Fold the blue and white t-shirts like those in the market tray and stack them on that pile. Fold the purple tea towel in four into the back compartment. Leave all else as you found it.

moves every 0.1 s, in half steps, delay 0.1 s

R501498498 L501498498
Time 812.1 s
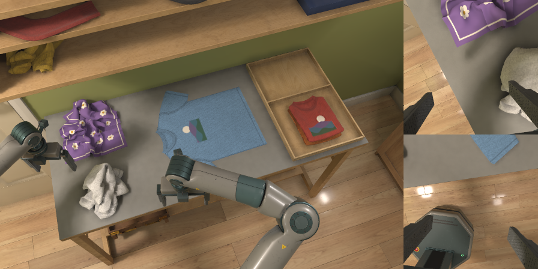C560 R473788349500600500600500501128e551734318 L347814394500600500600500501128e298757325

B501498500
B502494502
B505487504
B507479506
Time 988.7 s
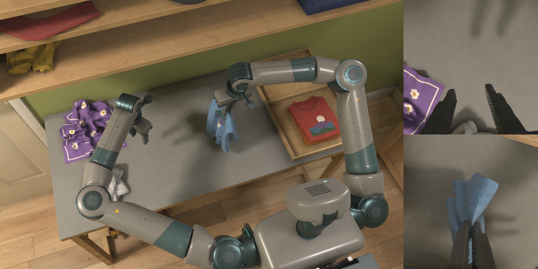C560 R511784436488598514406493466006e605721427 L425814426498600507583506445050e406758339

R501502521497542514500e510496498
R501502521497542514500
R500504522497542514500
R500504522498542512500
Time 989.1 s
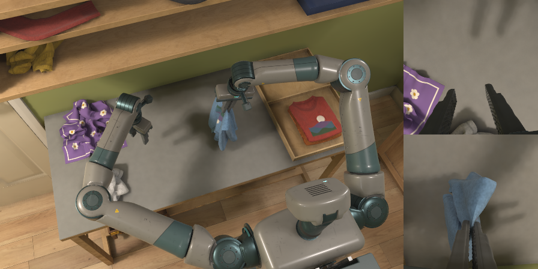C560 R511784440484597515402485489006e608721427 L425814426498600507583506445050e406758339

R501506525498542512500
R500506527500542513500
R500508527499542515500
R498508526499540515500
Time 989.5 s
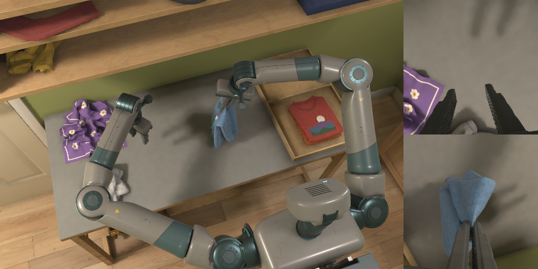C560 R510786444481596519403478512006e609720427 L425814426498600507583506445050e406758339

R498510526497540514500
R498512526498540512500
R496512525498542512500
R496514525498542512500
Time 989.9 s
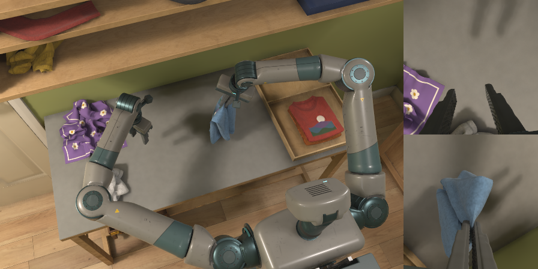C560 R510788449478595522410471534006e610720427 L425814426498600507583506445050e406758339

R492518525497542514500
R491522527496542516500
R485532528496542516500
R483538525494540515500
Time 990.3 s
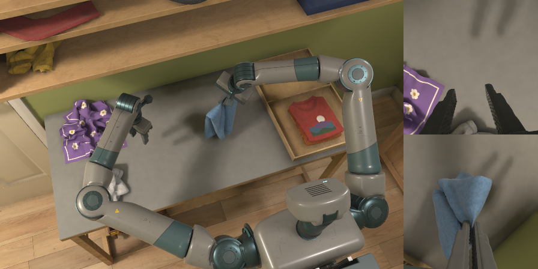C560 R508791453477594526424466555006e609721427 L425814426498600507583506445050e406758339

R487544516496532512500
R498546504495524509500
R514548487495514504500e499510506
R527548474496506500500e508508506
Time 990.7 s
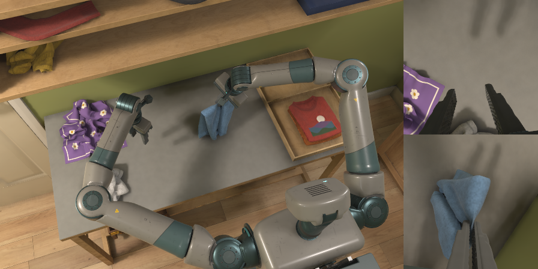C560 R506799456476593528437463568006e607723428 L425814426498600507583506445050e406758339

R538550461495502497500
R545550451496500495500
R550552447496500495500
R552552444496500495500
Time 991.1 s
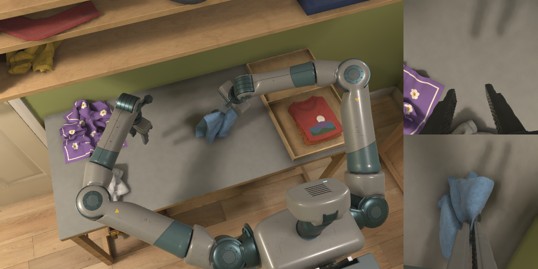C560 R512807450477594526438466570006e610724429 L425814426498600507583506445050e406758339

R551552445494500495500
R549552449492500494500
R545552451492500494500
R542550454490500493500
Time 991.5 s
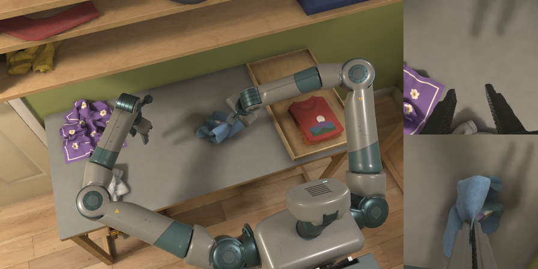C560 R519816441480595523436470571006e614725430 L425814426498600507583506445050e406758339

R542550454490500493500
R544550455491500491500
R544550455491500491500
R543548457491500491500e500516509
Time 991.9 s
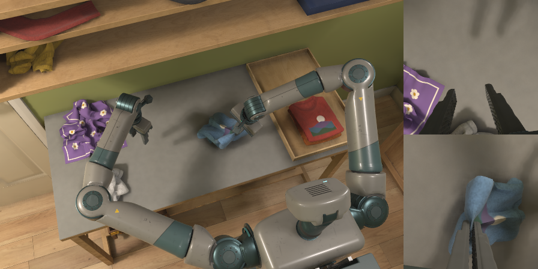C560 R526824434484597518435476572006e615727431 L425814426498600507583506445050e406758339

R535540462490500493500e498514508
R529532470
R519518481
R511508488496500498500
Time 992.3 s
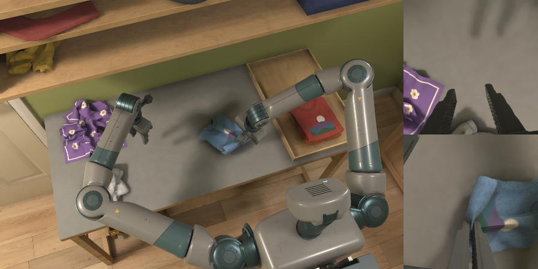C560 R531831429487598514435481573006e615729432 L425814426498600507583506445050e406758339

hold
hold
hold
hold
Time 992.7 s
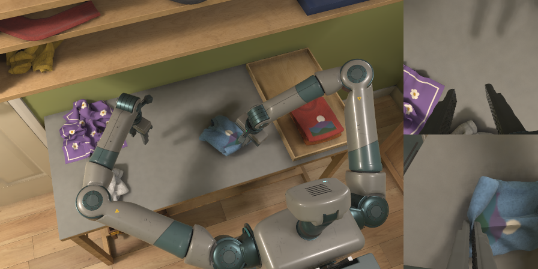C560 R531832428488598513434483573006e615729432 L425814426498600507583506445050e406758339

hold
hold
L520496497501502498500
L541496494503504495503
L576498492506508489500
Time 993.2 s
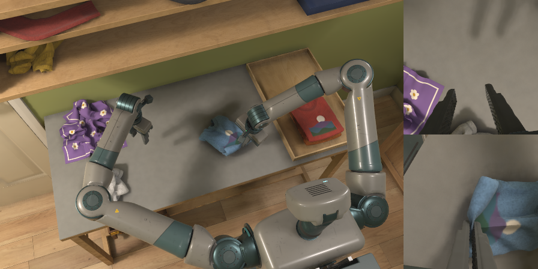C560 R531832428488598513434483573006e615729432 L426814426498600507583505445052e406758339

L602498490509512487500
R503498499 L619500488510514485500e500502500
L624498488511514483504
L626500487509514482500
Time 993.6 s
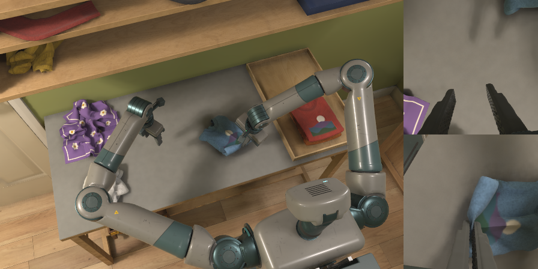C560 R531832428488598513434483573006e615729432 L442814424506599512580503440057e406759339

L626500487509516482500
L629502486509516482500
L626502487510516480503e506506519
L626502487510514480500
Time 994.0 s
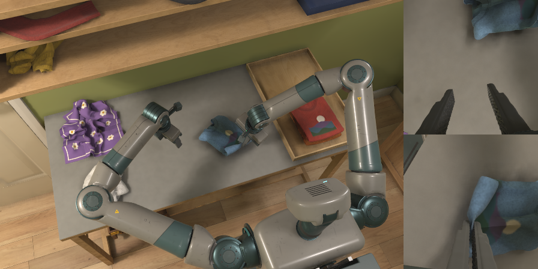C560 R531831428488598513434483573006e615729432 L464814422517597517574498433060e406760341

L626502487512514481500
L627506485513514484500
L625512486515514485500
L623520485516514486500e514512534
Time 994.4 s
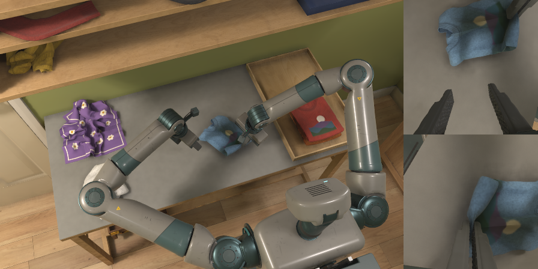C560 R531831428488598513434483573006e615729432 L484816420527594521568497427060e408761344

L623526485516512486500
L624532483516512486500
L621536484516512486500
L602532485513512489500
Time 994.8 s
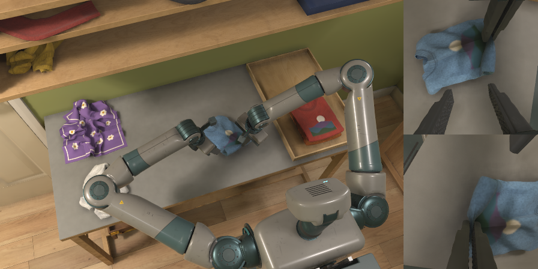C560 R531831428488598513434483573006e615729432 L503821417535589528563499422060e410764351

L578524489509508491500
L547514493505506494500
L525506495
hold
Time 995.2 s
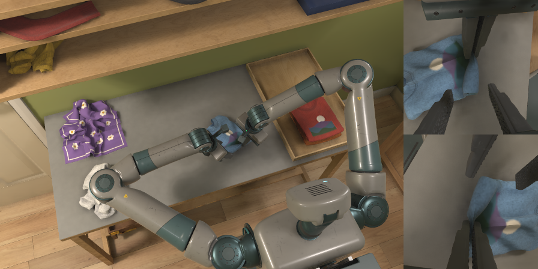C560 R531832428488598513434483573006e615729432 L513824416540587530560500420060e412766355

hold
hold
L504504505499502502500
L509510509497504505497
L515522515495508509500
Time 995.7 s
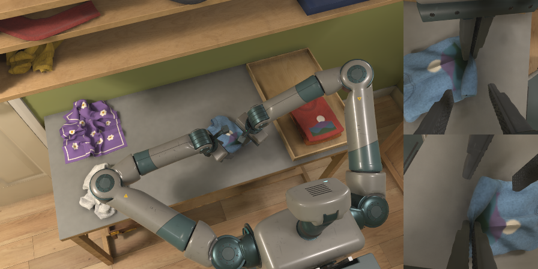C560 R531831428488598513434483573006e615729432 L514824416540587530559500420060e412767356

L518530518494512511500e528498546
L520540517495510509500
L521542516
L519538512
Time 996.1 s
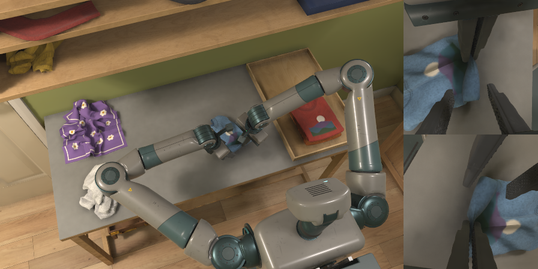C560 R531832428488598513434483573006e615729432 L516830419537589524555500416057e417767363

L514528507
L510516503
hold
hold
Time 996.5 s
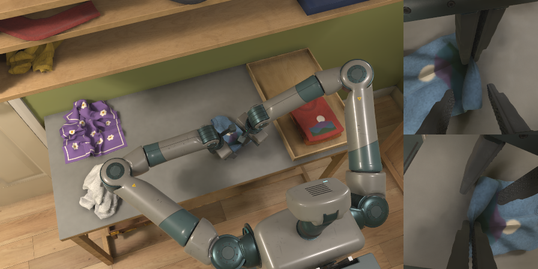C560 R531831428488598513434483573006e615729432 L518835421537590524554500416057e418769366

hold
L501498498
L501498498500500500460
L501498498500500500460
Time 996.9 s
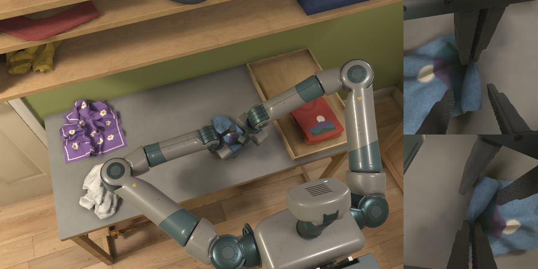C560 R531831428488598513434483573006e615729432 L518835421537590524554500416040e418769366

L501498498500500500460
hold
hold
hold
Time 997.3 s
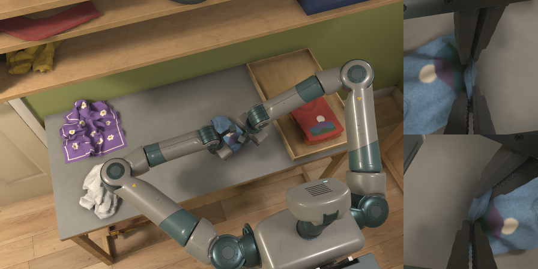C560 R531831428488598513434483573006e615729432 L518835420537590524554500416007e418770366

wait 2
R503500499500500500506
hold
R501498498
L503498499
hold
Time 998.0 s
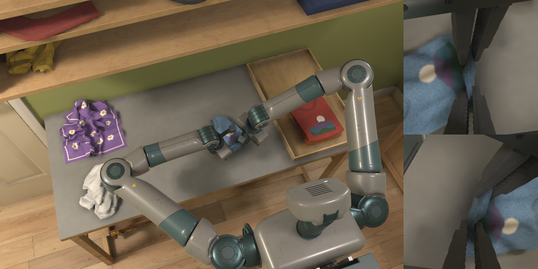C560 R531832428488598513434483574012e615729432 L518835421537590524554500416007e418770366

hold
R503498499
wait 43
R501498498502500501526
hold
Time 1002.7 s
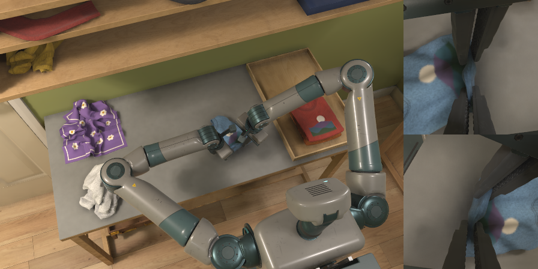C560 R531831428488598513434483574032e615729432 L518835421537590524554500416007e418770366

hold
hold
R503498499497502501512
R506498501492504503500
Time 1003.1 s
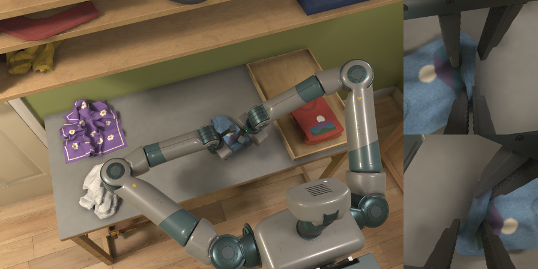C560 R531831428488598513435482574050e615729432 L518835421537590524554500416007e418770366

R515498506488506505503
R526500511483508507500
R538500518479510510503
R546502524477510510500
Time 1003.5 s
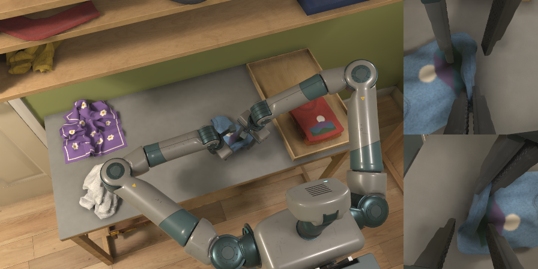C560 R534831429485599506438486577056e623733434 L518835421537590524554500416007e418770366

R550504526477510510500
R549506528481508510500
R543510522486506506500
R532512517
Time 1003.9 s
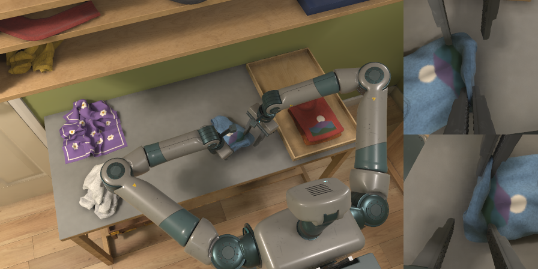C560 R542833434479598495443492582056e637740436 L519835421537590524554500416007e418770366

R520510508497502501503
R512506504
hold
hold
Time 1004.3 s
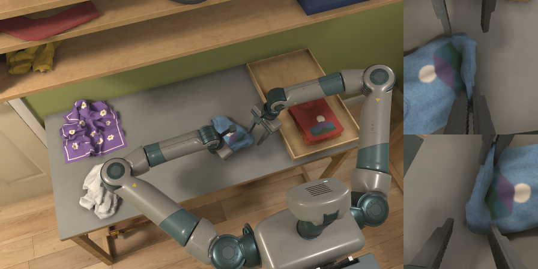C560 R545834435479598494443493582059e639742436 L518835421537590524554500416007e418770366

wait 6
R498500499
hold
hold
hold
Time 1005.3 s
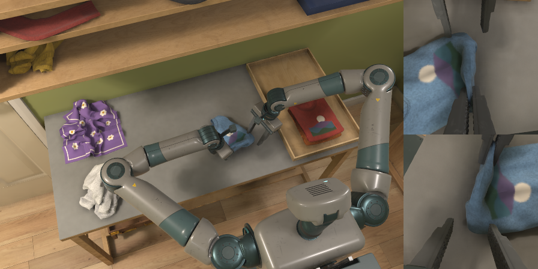C560 R544834435479598494443493582059e639742436 L518835421537590524554500416007e418770366

hold
R496506498497494496500
R491516500496490491500
R487526500495488488500
R487530500496490491500
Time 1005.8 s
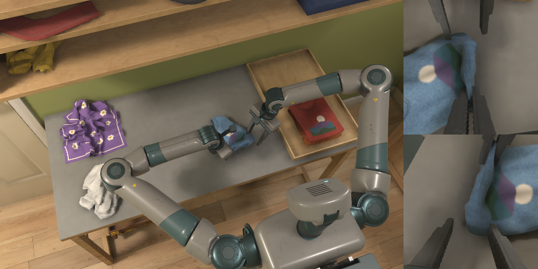C560 R543836435483598491440496580059e635743438 L519835421537590524554500416007e418770366

R489530499498494495500
R494530499
R496520500
R498512499
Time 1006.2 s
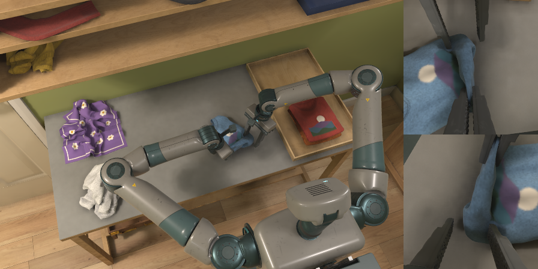C560 R542841436486598490438499578059e631746439 L518835421537590524554500416007e418770366

hold
hold
hold
R501498498500500500486
hold
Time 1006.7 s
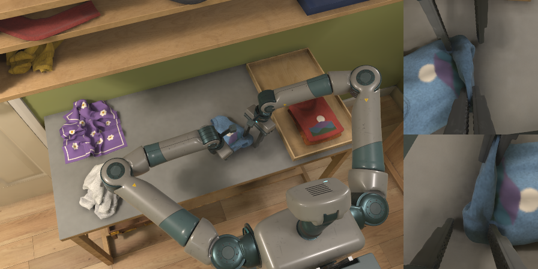C560 R541842436485598490438499578058e631746439 L518835421537590524554500416007e418770366

hold
hold
R501500498500500500487
hold
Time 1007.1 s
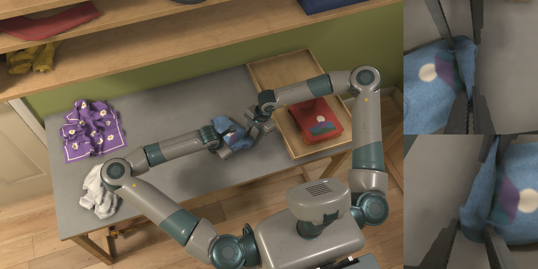C560 R541842436485598490438499578032e631746439 L518835421537590524554500416007e418770366

hold
hold
R501498498500500500490
R501498498500500500490
R501498498500500500497
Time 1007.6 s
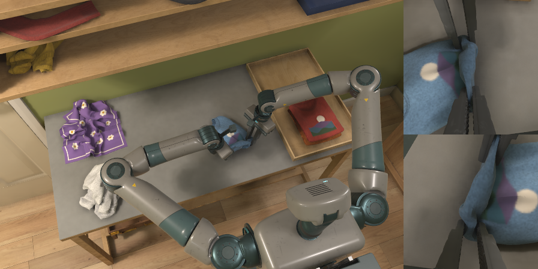C560 R541842436486598490438499578022e631746439 L518835421537590524554500416007e418770366

hold
R502498496500500500490
R504498497500500500490
R503498499500500500495
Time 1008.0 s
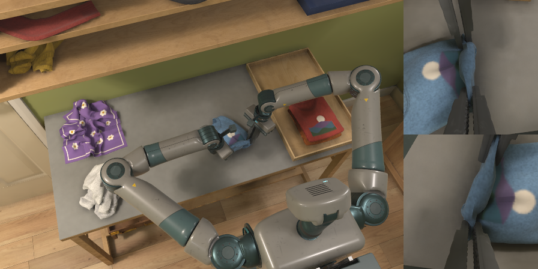C560 R541842436486598490438499578009e631746439 L518835421537590524554500416007e418770366

hold
hold
R501500498
hold
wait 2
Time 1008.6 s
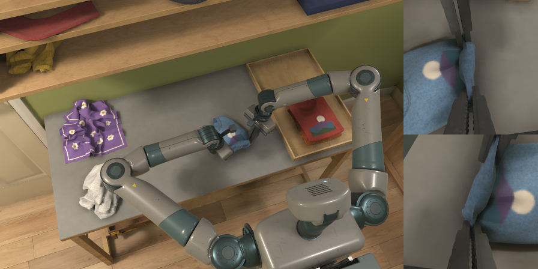C560 R541842436486598490438499578005e631746439 L518835421537590524554500416007e418770366

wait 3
R502486501501500498500 L500490500499500502500
R502472505502502496500 L497480501498500504500
R502450510505506494500e486460488 L494464503497500505500
R502432513507508490500 L491452504496498507500
R501418516508510488500 L489442508495498509500
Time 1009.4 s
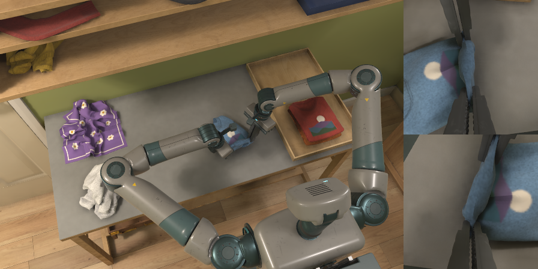C560 R542837437488599491439499579005e630741438 L518832421536591523554500416007e419766366

R501414516508510488500 L491436509495498509500
R501412516507510490500 L492432512495500509500
R501412516508510493500 L493428514498500508500
R501410516509508496500 L494424515502502510500e519448507
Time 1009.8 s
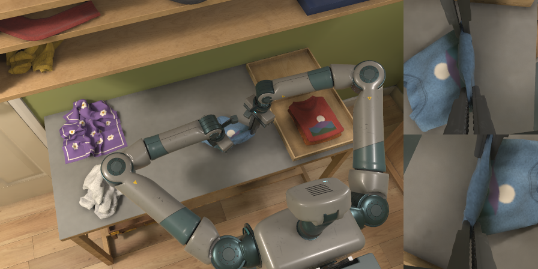C560 R542824440493600496444499583005e628732434 L516822423531593521555501416007e421759367

R501410516511506497500 L495422518504504509500e520448506
R502410517513506498500 L495418518506506510500e521446504
R502410513512506499500 L495416518504506509500
R504414509512506499500 L497418514504504509500
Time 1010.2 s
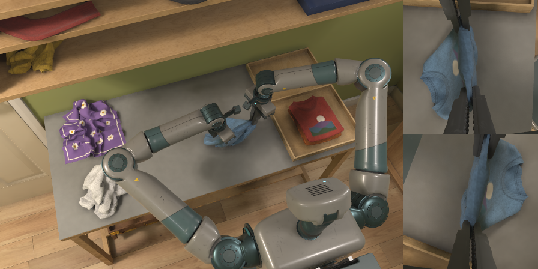C560 R542811442495600501446496584005e628726431 L515811426527594522553504415007e424752368

R508416506512506499500 L500420509504504509500
R519420503509508500500 L509422505506506510500
R529422497508508502500 L521424499505508507500
R541424490507510504500 L534426495505510507500
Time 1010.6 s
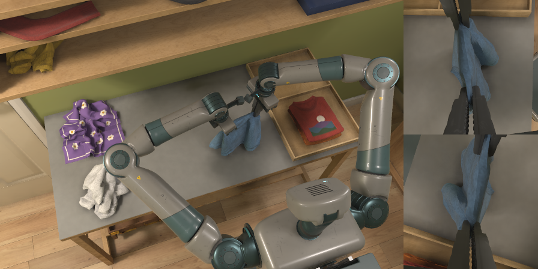C560 R543796444495600508450491586005e631717425 L515796428523594524550510414007e428743369

R551430484507510504500 L545430492506510505500e539452516
R549442483 L545442492504508505500e537456515
R542456484504506502500 L539456491504506505500
R526474489 L523474494
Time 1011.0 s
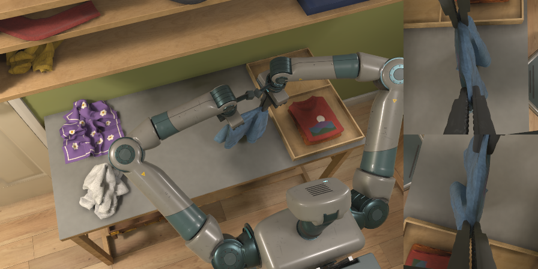C560 R549787442494599512454487588005e637713421 L521787427522594525546513412007e432737370

L511486497
hold
R501498498
hold
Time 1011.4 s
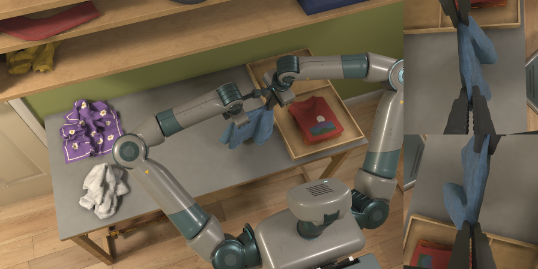C560 R553784441494599513455486588005e641712419 L524784426521594526544514411007e435734371

hold
L501498498500500500500
L501498498
hold
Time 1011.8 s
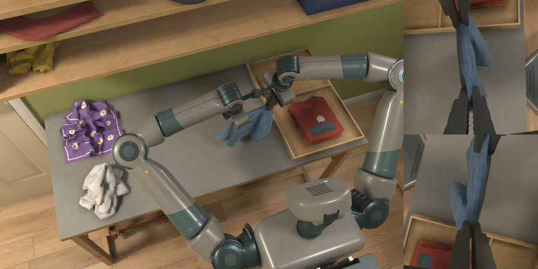C560 R553784441494599513455486588005e641712419 L524784426521594526544514411007e435734371

hold
hold
hold
hold
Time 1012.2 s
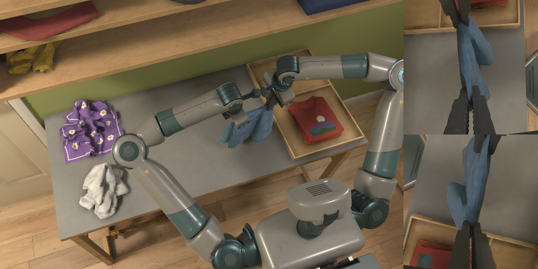C560 R553784441494599513455486588005e641712419 L524784426521594526544514411007e435734371

hold
hold
hold
hold
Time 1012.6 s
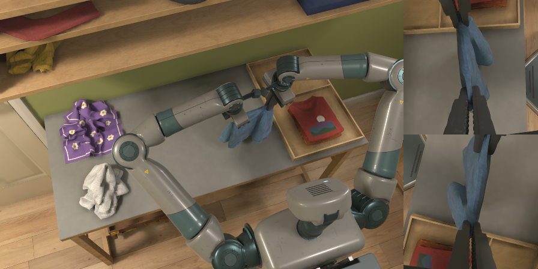C560 R553784441494599513455486588005e641712419 L524784426521594526544514411007e435734371

hold
hold
hold
hold
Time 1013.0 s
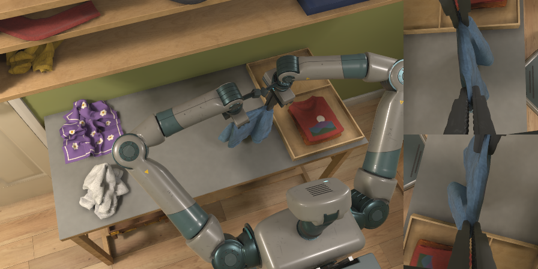C560 R553784441494599513455486588005e641712419 L524784426521594526544514411007e435734371

hold
hold
hold
R512494502502502501500 L510494503502502501500
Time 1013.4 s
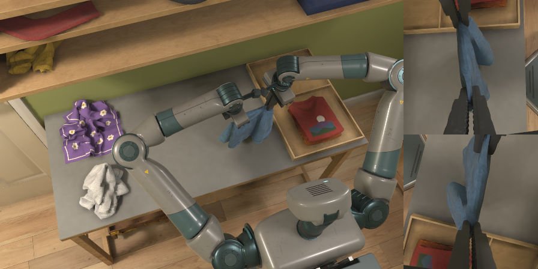C560 R553784441494599513455486588005e641712419 L524784426521594526544514411007e435734371

R525490508504504502500 L521490511504502502500
R545482517505506503500 L543482522505504503500
R563476526507506504500e558502483 L558476532507506504500
R574474532509506505500 L568474538510508503500
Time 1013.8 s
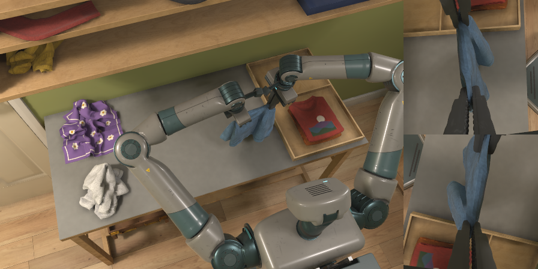C560 R557782443493599514457484589005e647712417 L527782429521594527543516411007e440732375

R576472535509508505500 L568474542512508504500
R576476535510508503500 L568476542512506504500e564480538
R574478536510508503500 L567478544512506504500e567480537
R575482539510508503500 L567482544512506504500e567484537
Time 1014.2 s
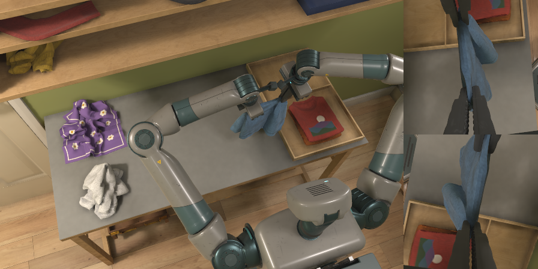C560 R569778448491598519461479590005e659714413 L539778435520593530539521410007e450729381

R574484540510508503500 L569484545510508503500e567488537
R574488540510508503500 L568490547510508503500
R572492540510508503500 L567492548512508504500
R571496541512506504500 L567496548512506504500
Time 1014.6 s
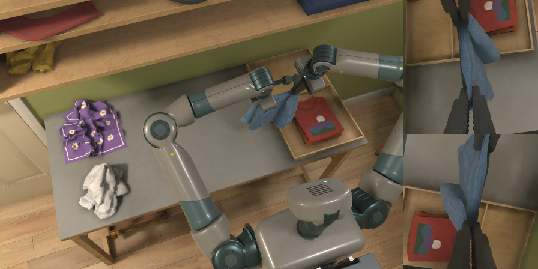C560 R581776455490596525465473590005e669717410 L550776443520592534535526410007e461727386

R571498541512506504500 L567498548512504504500
R572498544512506502500 L567498548512504504500
R571498546511504501500e551532484 L566498550512504502500e571500528
R570498548511504501500e549532483 L565498552512504502500e572500526
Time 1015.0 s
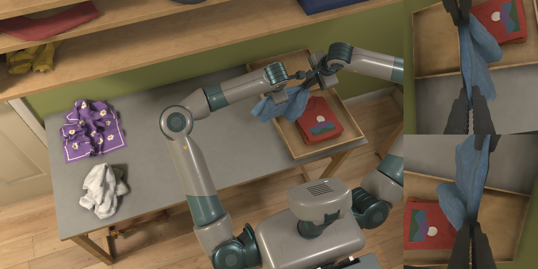C560 R593776462489594531469467589005e679723408 L561776451519590539532532411007e473727391

R569498549512504504500e547532484 L564498554514504503500
R568498551512506504500 L564498556513504505500
R567498553512506504500 L564498556513504505500
R564498554512504504500 L561498556512504504500
